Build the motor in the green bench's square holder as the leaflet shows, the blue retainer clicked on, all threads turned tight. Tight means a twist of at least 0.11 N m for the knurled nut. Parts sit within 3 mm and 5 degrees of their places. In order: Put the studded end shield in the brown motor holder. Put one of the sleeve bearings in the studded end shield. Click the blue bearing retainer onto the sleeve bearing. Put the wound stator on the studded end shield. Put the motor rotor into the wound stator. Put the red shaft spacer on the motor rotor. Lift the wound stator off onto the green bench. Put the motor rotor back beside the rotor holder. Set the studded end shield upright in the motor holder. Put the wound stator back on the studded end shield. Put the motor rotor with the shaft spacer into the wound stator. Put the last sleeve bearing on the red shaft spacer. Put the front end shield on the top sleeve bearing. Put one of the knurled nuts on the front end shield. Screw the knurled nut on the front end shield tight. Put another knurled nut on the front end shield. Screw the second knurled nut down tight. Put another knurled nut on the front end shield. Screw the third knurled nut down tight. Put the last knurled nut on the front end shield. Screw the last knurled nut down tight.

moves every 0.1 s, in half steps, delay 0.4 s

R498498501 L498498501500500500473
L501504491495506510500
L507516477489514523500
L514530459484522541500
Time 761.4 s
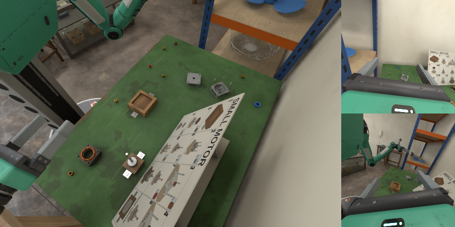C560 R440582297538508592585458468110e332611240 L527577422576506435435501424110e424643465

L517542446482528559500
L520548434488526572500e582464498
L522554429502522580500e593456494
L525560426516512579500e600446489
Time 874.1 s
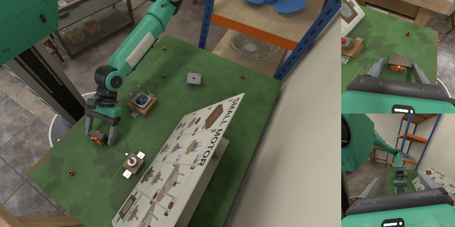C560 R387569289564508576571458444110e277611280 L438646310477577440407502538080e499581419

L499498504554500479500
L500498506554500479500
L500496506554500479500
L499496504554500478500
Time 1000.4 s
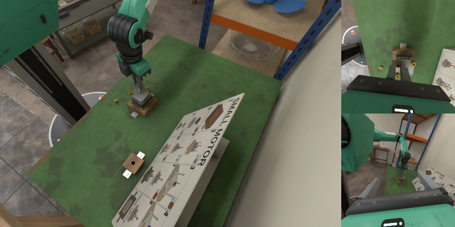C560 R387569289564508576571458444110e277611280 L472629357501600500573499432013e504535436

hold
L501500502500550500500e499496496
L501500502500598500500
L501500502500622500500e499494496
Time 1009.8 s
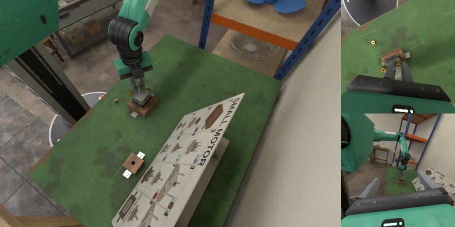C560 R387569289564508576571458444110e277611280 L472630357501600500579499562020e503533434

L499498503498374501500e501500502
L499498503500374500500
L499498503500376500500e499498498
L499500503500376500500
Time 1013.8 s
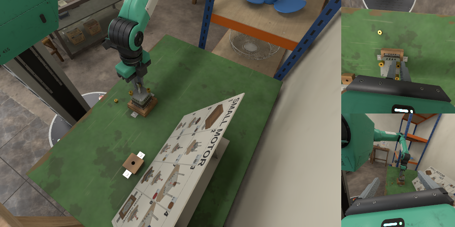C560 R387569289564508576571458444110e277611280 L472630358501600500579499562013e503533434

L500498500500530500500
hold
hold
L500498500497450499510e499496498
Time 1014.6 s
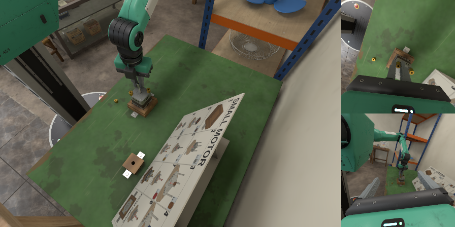C560 R387569289564508576571458444110e277611280 L472630357501600500598499479013e503533434

L499498503498374501500e501504502
L501498502498376501500
L499498503500376500500
L499500503500374500500e500500500
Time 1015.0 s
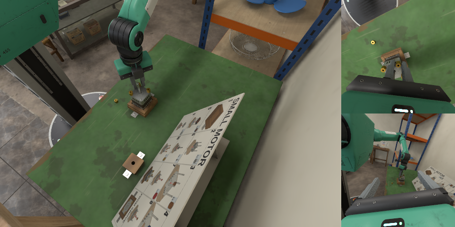C560 R387569289564508576571458444110e277611280 L472630357502600500579499562021e503533434

L501500502500374500500
L499498503500376500500
L499498503500376500500e502502499
L499498503499376498500
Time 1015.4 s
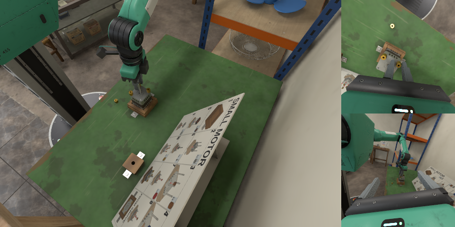C560 R387569289564508576571458444110e277611280 L472630357501600500489500599021e503533434

L499498503499376498500
L499500503497374499500e501506502
L501500502498374501500
L499498504500376500500e500500500
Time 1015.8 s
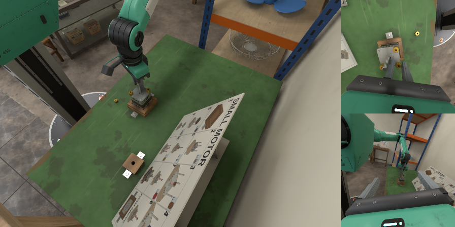C560 R387569289564508576571458444110e277611280 L472630357501600500416501554021e503533434

L499498504500376500500
L499498503500376500500e499500498
L499500503500374500500
L499500503500374500500
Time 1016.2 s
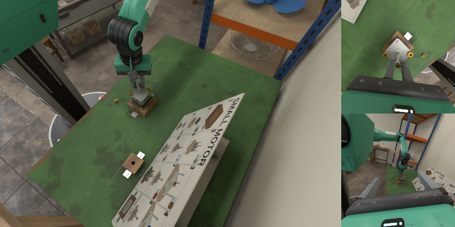C560 R387569289564508576571458444110e277611280 L472630357501600500402501478021e504534435

L499498503500376500500e500502500
L499498503500376500500
L498498501499392498480
L501500502500474500500e499500498
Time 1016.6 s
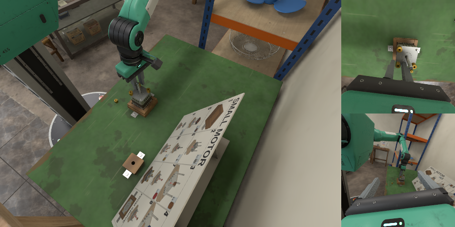C560 R387569289564508576571458444110e277611280 L472630357501600500456500410021e504535435

L501498502500566500500
L501498502500614500500e499494496
L501498502500626500500
L501498502500626500500
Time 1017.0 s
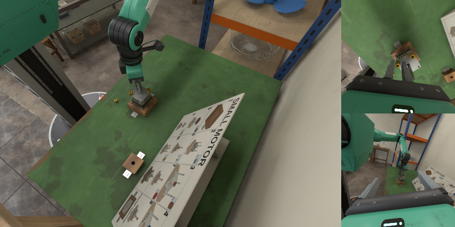C560 R387569289564508576571458444110e277611280 L472630357501600500528499404013e504535435

L501498502500626500500e499496498
L501498502500624500500
L501498502499624498500e499494496
L501498502500624500500
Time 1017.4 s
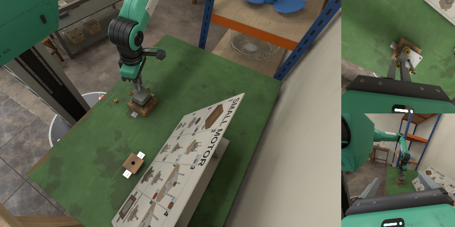C560 R387569289564508576571458444110e277611280 L472630357501600500456501410013e504535435

L501498502500626500500e499494496
L501498502500626500500
L500498500500626500500
L500498500500624500500e501500497
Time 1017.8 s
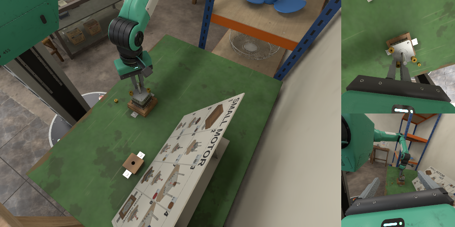C560 R387569289564508576571458444110e277611280 L472630357501600500402501478013e503534435

L501498502498624501500
L501498502498624501500e499498498
L500498500500626500500
L500498500500626500500e499496496
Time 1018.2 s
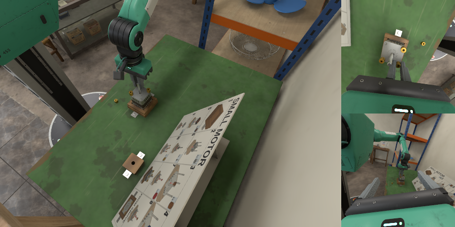C560 R387569289564508576571458444110e277611280 L472630357501600500422501563013e503534434

L500498500500624500500
L501498502500624500500e499496498
L501498502500624500500
L501498502499626498500e499496496
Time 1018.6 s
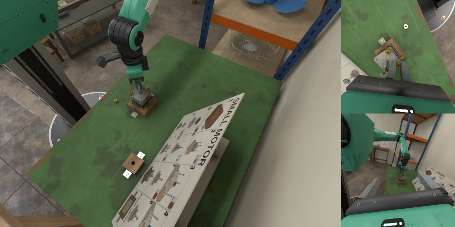C560 R387569289564508576571458444110e277611280 L472630357501600500501500600013e503533434

L501498502499626498500
L500498500500624500500e499496496
L500498500500616500500
L501498502499576498500
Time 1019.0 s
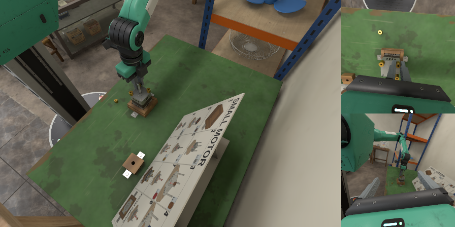C560 R387569289564508576571458444110e277611280 L472630357501600500579499562013e503533434

L501498502499530498500
hold
hold
L501498502499452498510
